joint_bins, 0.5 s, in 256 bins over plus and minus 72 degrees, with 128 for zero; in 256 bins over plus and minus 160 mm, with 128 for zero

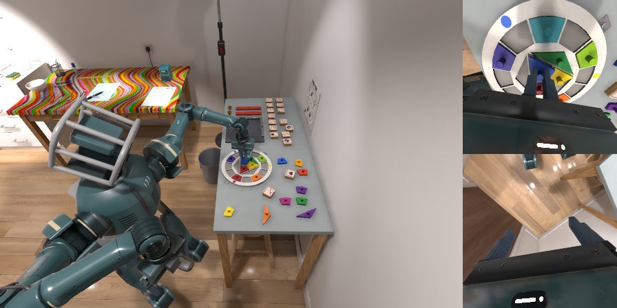R joints 134 33 -103 97 -52 98 -117, 398 -123 282, 0 0 -100, 0 100 0, 110. L joints 85 117 -87 112 -85 83 100, 240 553 47, 8 -5 -100, 96 28 7, 12. Torso joints 278. Base. Camera 697 -232 967, -40 59 -70, 85 53 -4

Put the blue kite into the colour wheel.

128 128 128 128 128 128 128 255 130 129 124 129 127 127 127 0 128 128 128 128
